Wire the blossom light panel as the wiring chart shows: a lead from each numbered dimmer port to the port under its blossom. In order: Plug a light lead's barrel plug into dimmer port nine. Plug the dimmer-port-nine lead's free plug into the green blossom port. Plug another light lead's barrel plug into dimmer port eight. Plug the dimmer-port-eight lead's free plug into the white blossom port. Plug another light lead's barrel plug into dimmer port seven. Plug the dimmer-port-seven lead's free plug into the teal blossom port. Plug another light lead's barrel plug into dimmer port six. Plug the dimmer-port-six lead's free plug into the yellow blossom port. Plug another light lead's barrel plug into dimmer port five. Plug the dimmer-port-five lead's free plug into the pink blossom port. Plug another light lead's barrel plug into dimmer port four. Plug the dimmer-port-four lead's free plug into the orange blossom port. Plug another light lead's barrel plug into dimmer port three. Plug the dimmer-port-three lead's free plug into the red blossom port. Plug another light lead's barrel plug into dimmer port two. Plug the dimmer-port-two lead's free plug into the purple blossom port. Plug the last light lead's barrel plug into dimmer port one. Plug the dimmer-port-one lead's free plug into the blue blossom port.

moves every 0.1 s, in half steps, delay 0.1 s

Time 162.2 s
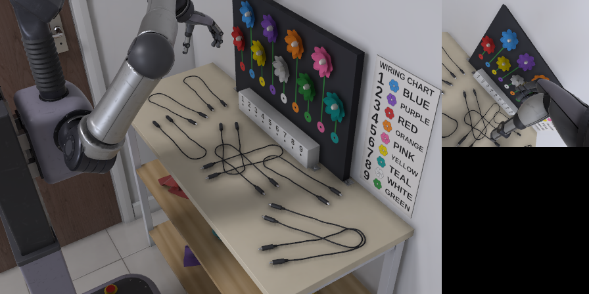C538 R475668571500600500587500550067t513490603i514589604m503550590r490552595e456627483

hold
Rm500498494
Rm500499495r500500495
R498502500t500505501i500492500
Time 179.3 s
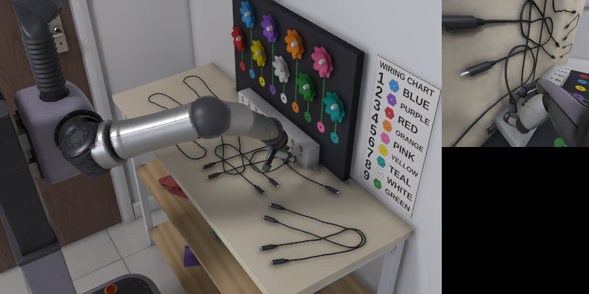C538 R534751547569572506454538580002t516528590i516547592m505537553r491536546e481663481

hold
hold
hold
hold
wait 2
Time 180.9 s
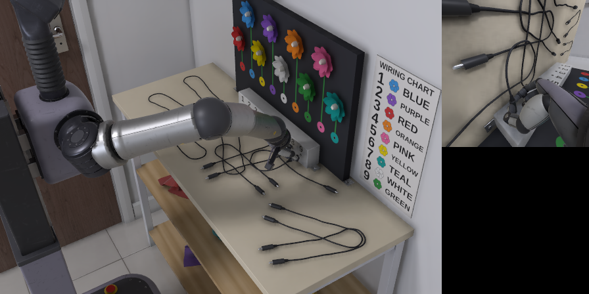C538 R537751549569572505454537581002t515528590i515548592m505537553r491536546e482665483

R503498504
R503496504
R500496502
R500494502t499506497i501494496
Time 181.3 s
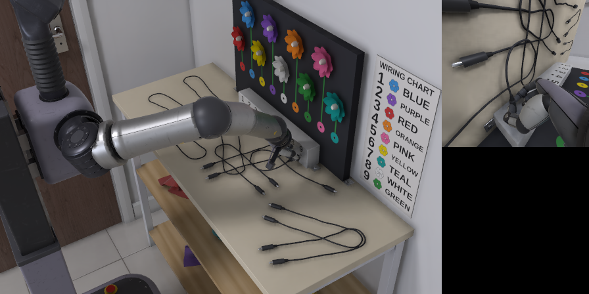C538 R537751549569572505454537581002t516528590i515548592m505537553r491536546e482665484

R498494502t499507497i501493496
Rt500508496i502492495
Rt500509496i502491495
Rt500510495i502490494
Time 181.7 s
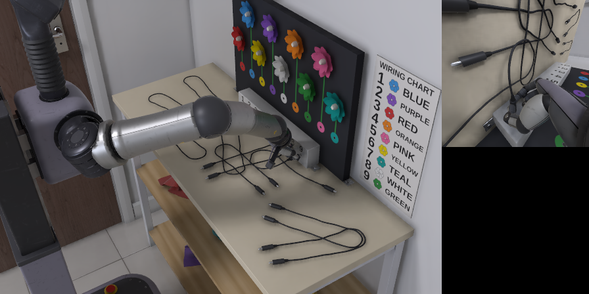C538 R537751549569572505454537581002t515528590i516548592m505537553r491536546e482665484

Rt500509496i501491495
Rt500510495i501490494
Rt500511495
Rt501513493i503488492r500500501
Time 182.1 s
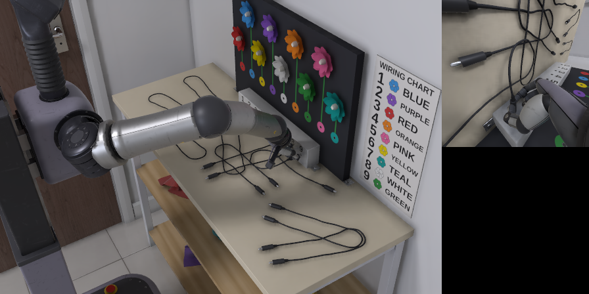C538 R537751550569572505454537581002t515528590i515548592m505537553r491536547e482665484

Rt501519489i504483488
R500496500i504482487
R502496502t501520488i504481487
R504494503t502520488
R508494503
R510496503
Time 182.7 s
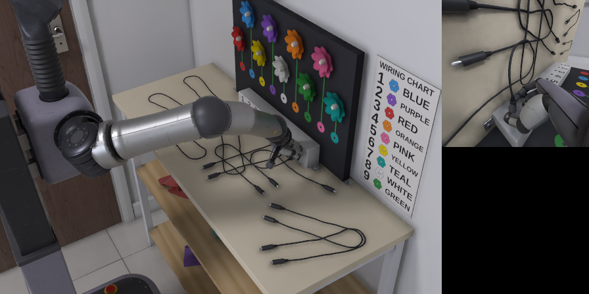C538 R537750549569572505454537581002t515528591i516548592m505537553r491536547e482665483

R512496502500500500500
R515498504
R515498506
R515498506
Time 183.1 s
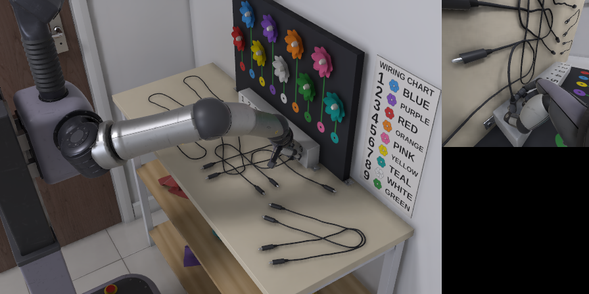C538 R538751549568573505454537580001t515529590i516548592m505537553r491536547e482667483

R513496510
R514494512
R516492512
R513494510
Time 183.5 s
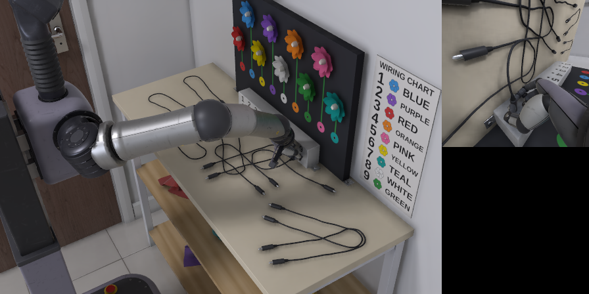C538 R539751550568573505454538580001t515529590i516548592m505537553r491536547e482668484

R513492506
hold
hold
R513494504t501518490i504480485
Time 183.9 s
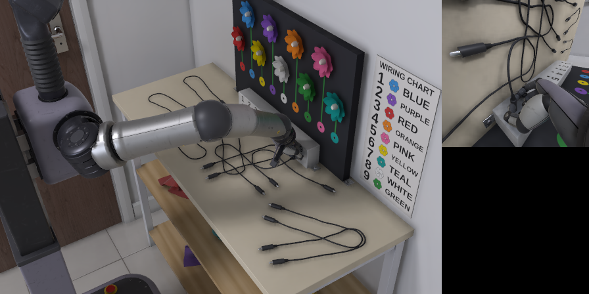C538 R540751550568573505454538580001t516529590i516548592m505537553r491536547e482668484

R513494506
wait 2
R505496505
R497496504
R494496503
R492496501
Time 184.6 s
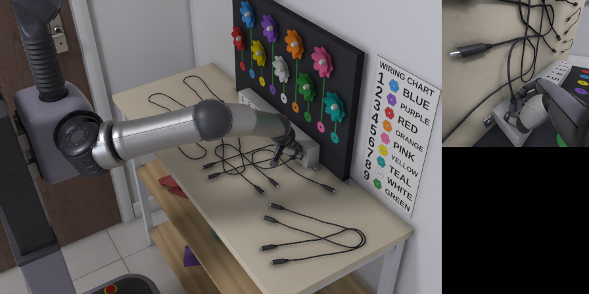C538 R539751550569573505454538581001t515529590i516548593m505537553r491536547e482667484

hold
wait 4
Rt500510495i502489493
Rt501500500i500499500
Rt500499500i499502500
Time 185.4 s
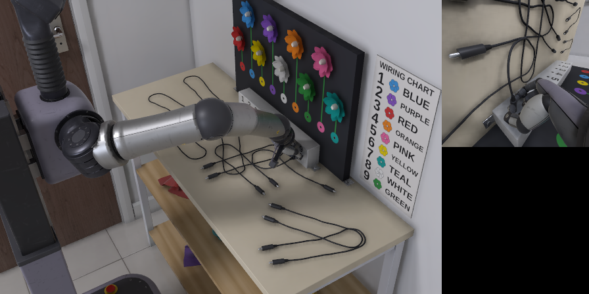C538 R539751550569573505454537581002t515528591i517547593m505537553r491536547e482666484

Rt500497500i499503500
Rt500496499i499504499
Rt500493501i499509499m500500502r500499502
Rt499495500m500500505r500499504
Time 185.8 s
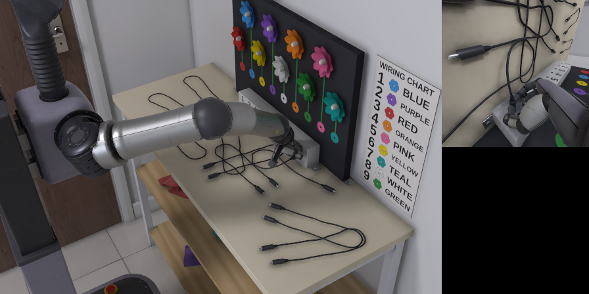C538 R539750550569573505454537581007t515524590i515551593m505537553r491536547e482666484

Rt499498500i499505499m500499506r500499504
Rm500499506r500499505
Rt500501500m500500504r500499504
Ri500499500m500500503r500499503
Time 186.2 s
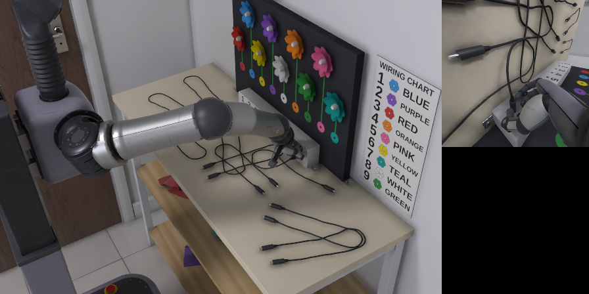C538 R539751550569573505454537581013t514521590i514558592m505536560r491534553e482666484

hold
R496496501r500500501
R494492503
R488484504
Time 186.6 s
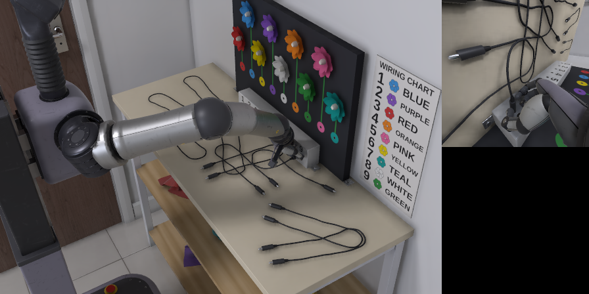C538 R538750550569573505454537581013t514521591i514557592m505536562r491534555e482666484

R480476503
R465468495
R447466483
R431460467
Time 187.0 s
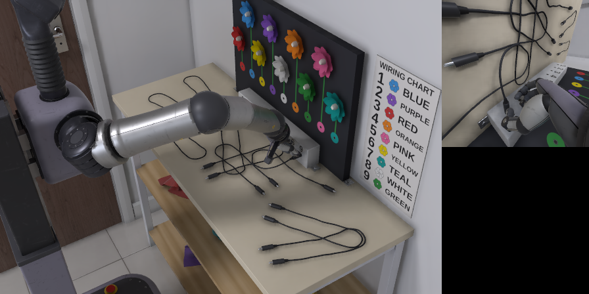C538 R534746550569572506454537581013t514522591i514557592m505536562r491534555e480659483

R421452452
R428450443500508502500
R452454440504520503500
R491466447511536505500
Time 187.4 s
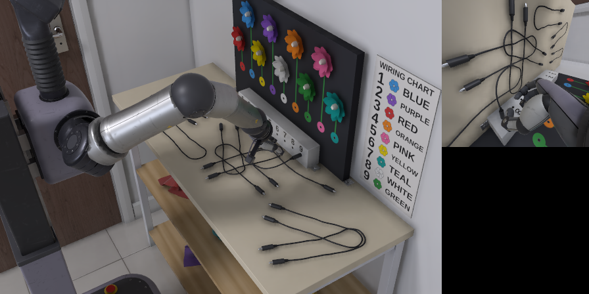C538 R522738540569573504457536583013t514522591i514557592m505536562r491534555e472645478

R533482459517550506500
R562494467521560507500
R575500474523566505500
R579500473525568503500
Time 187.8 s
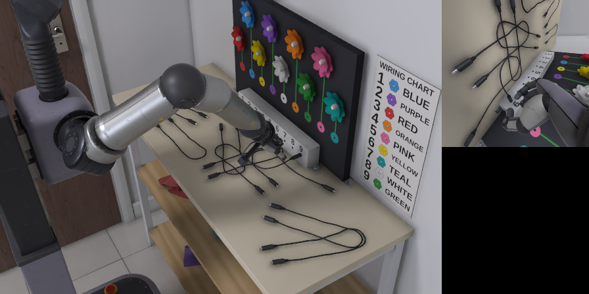C538 R530736533564576490486525596013t514522591i514557592m505536562r491534555e470642480

R579500473524568499500
R579498473524568495500
R577500474523568493500
R575500474521568491500
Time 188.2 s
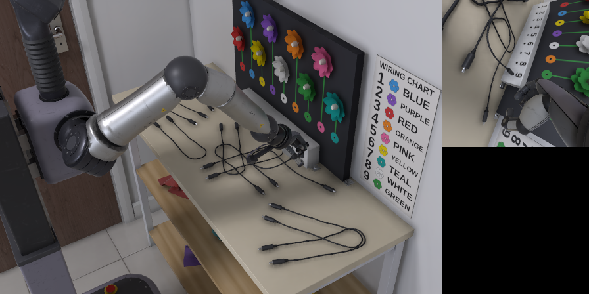C538 R544736528558578476527510596013t514522591i514557592m505536562r491534555e471643491

R571500476519564489500
R562504480517556488500
R549514485513544488500
R533530490509530493500
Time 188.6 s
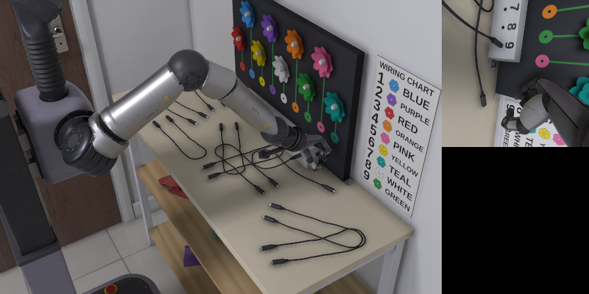C538 R555738523552578465558498581013t514522591i514557592m505536562r491534555e471649505

R517546494503516496500
R506550497502508498500
R500544500
R496530501
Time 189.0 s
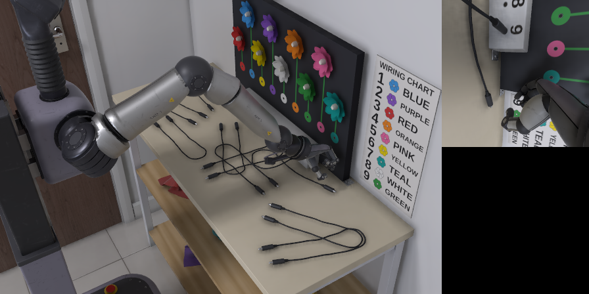C538 R558746523550578462564495576013t514522591i514557592m505536562r491534555e473656510

hold
R496504501
hold
hold
hold
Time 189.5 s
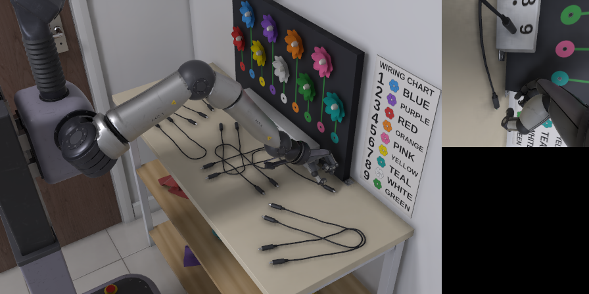C538 R558748523551578462564495576013t514522591i514557592m505536562r491534555e474658510

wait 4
R500514500500502500500
R500528498500506498500
R500540498
R500538500
R498532500
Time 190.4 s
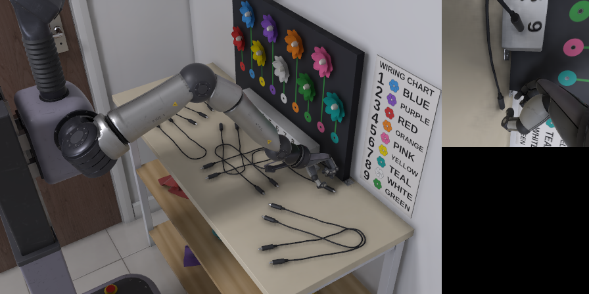C538 R558753522550577461566495575013t514522591i514557592m505536562r491534555e475663512

R498524500
R498516502
R496512503
hold
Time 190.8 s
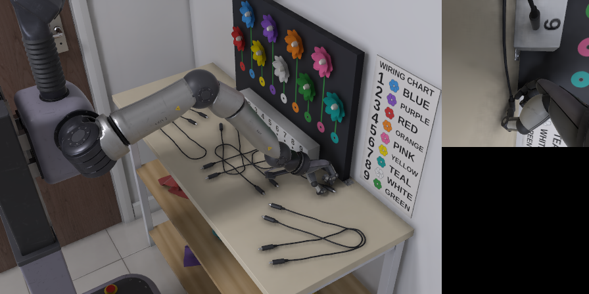C538 R558757522550577461566495575012t514522590i514557592m505536562r491534555e476666513

R498504500
R498502500
hold
Rt502500501
Rt502503501i500496500
Rt502504500i501495500
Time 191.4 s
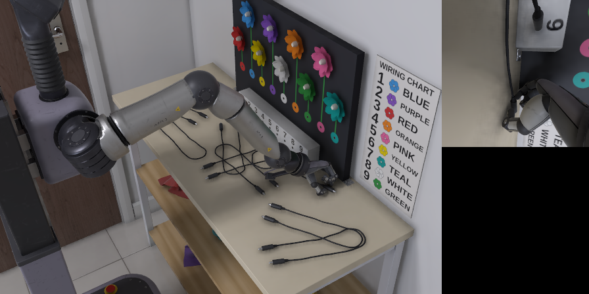C538 R558758522550577461566495575012t513522590i514556592m505536562r491534555e476666513

Rt502504500i501495500
Ri501495500
Rt501502500i500495500
Ri501495500
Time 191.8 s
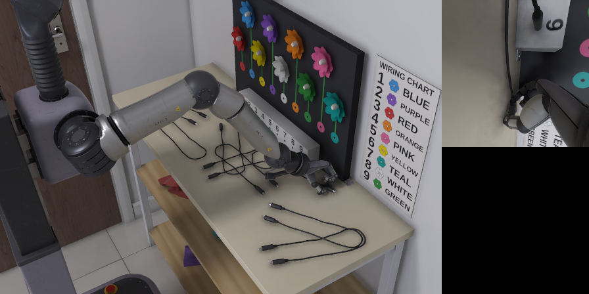C538 R558758522550577461566494575005t514526590i515551592m505536562r491534555e476666513

Rt501502501i501495500
Rt501503501i501495500
Rt500501500i500498499
Rt501505497i501495496m500500498r500500498
Rt501508495i501491494m500500497
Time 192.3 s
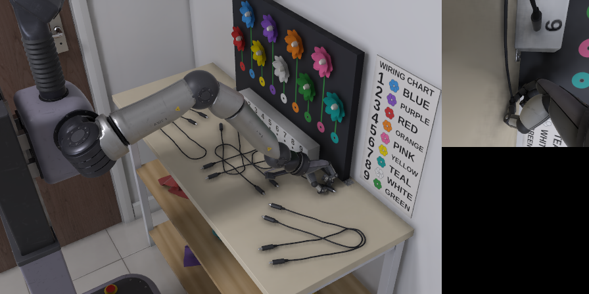C538 R558757522550577461566494575002t514527591i515548592m505536562r491534555e476666513

Rt502509496i502491495r500500497
Rt502510496i502490495m500500497
Rr500500498
Rm500500497r500500498
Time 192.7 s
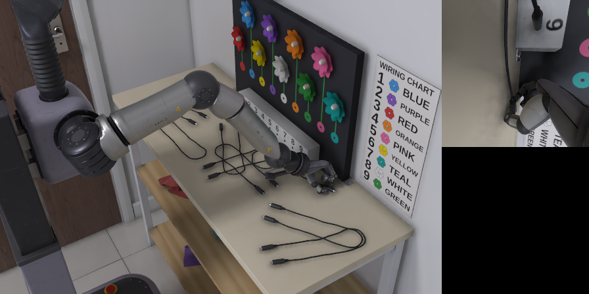C538 R558757522550577461566494575002t514528590i516548591m505536558r491534552e476666513

Rr500500498
hold
R498496500t502510495m500500498r500501498e503494490
R498486500e501486490
